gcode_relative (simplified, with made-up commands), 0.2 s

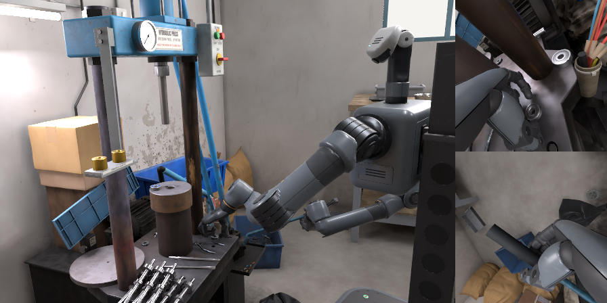R 431 -154 513, 79 -61 0, -12 -16 -98, 18, tips 17 30 123, 25 64 124, 6 64 124, -14 64 121. L 580 273 523, -1 0 -100, -81 -59 0, 23, tips 17 -19 107, 26 -73 109, 6 -44 75, -13 -40 66. Base. Camera -315 1150 1168, 66 -71 -24, -74 -67 -4

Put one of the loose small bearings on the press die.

T1 G91 G1 X0.0 Y0.0 Z0.0 A0.0 B0.0 C0.0 S17.9
T2 G91 G1 X0.0 Y0.0 Z0.0 A0.0 B0.0 C0.0 S15.6
T2 M100 (thumb) 0.0 -4.0 0.0
T2 M100 (index) 0.0 3.5 0.0
